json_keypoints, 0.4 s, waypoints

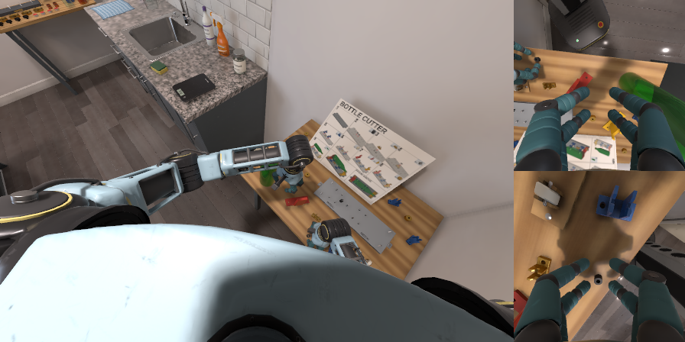R 237 -208 28, 0 0 -100, -99 11 0, 26, tips 19 -21 131, 19 21 131, -19 21 131, -19 -21 131. L 383 -39 199, 1 1 -100, 51 86 1, 26, tips 18 21 131, 19 -21 131, -19 -21 131, -19 20 131. Base. Camera 113 13 804, 44 10 -89, 22 -98 0
{"right": {"points": [237.2, -207.8, 147.8, 259.5, -210.6, 27.7, 214.2, -205.7, 27.8], "thumb": [18.6, -20.6, 130.8], "index": [18.6, 21.1, 130.6], "middle": [-18.6, 21.1, 130.6], "ring": [-18.6, -21.1, 130.6]}, "left": {"points": [381.7, -40.0, 319.0, 394.1, -19.7, 199.2, 371.1, -59.0, 198.9], "thumb": [18.3, 20.8, 131.4], "index": [18.6, -21.0, 131.3], "middle": [-18.6, -20.7, 131.0], "ring": [-18.6, 20.4, 131.0]}, "base": [0.0, 0.0, 0.000]}

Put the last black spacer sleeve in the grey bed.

{"right": {"points": [238.1, -207.5, 135.2, 260.5, -210.1, 15.1, 214.9, -205.4, 15.3], "thumb": [18.6, -20.8, 130.9], "index": [18.6, 21.4, 130.7], "middle": [-18.6, 21.4, 130.7], "ring": [-18.6, -21.5, 130.7]}, "left": {"points": [381.6, -39.8, 319.1, 394.0, -19.5, 199.3, 371.0, -58.8, 198.9], "thumb": [18.4, 20.7, 131.6], "index": [18.6, -21.3, 131.3], "middle": [-18.6, -21.6, 131.3], "ring": [-18.6, 20.8, 131.1]}, "base": [-0.1, 0.0, 0.000]}
